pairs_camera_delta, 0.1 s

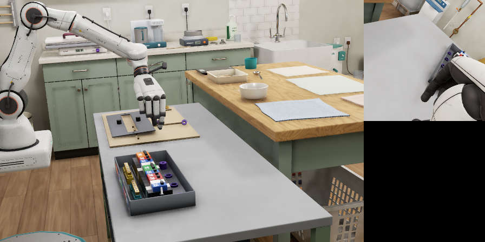R -97 7 1819, 6 96 27, 39 22 -89, 23, tips 22 35 177, 21 97 178, 9 61 105, -14 57 93, -31 55 84. Base. Camera 605, -5 -96 -27

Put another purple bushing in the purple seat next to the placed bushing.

position x=-8 y=-13 z=+64 rotation rx=+0.9 ry=-3.2 rz=-0.6 grip=-1 thumb thumb_x=+0 thumb_y=+0 thumb_z=+0 index index_x=+0 index_y=+0 index_z=+0 middle middle_x=+0 middle_y=+0 middle_z=+0 ring ring_x=+0 ring_y=-1 ring_z=-1 little little_x=+0 little_y=+0 little_z=+0 | base forward=+0 left=+0 turn_left=+0.0
